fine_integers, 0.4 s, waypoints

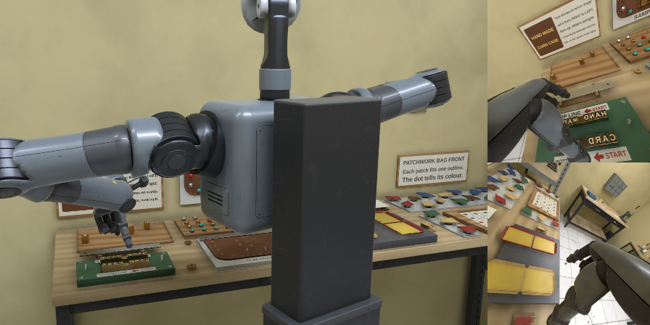R 318 -457 223, 1 0 -100, -65 -76 -1, 69, tips 17 -13 122, 28 101 125, 6 44 75, -13 40 67. L 477 187 97, -5 -23 -97, -100 0 5, 71, tips 17 13 122, 29 -105 124, 6 -43 75, -13 -40 67. Base. Camera -795 635 578, 82 -54 -21, -55 -83 0
31818,-45682,22304,-29479,10797,-140,6853,1714,-1283,12187,2849,10051,12524,560,4388,7479,-1311,4032,6679,47651,18668,9696,20866,-20680,1899,7066,1696,1287,12188,2899,-10528,12360,560,-4331,7488,-1312,-4038,6675,0,0,0

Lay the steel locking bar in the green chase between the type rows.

32897,-44525,21730,-29737,10004,-206,4928,1719,384,12171,2793,9192,12491,560,4385,7439,-1328,4030,6688,47649,18672,9696,20866,-20680,1899,5422,1698,255,12349,2786,-8949,12391,560,-4332,7499,-1325,-4062,6645,12,0,-4
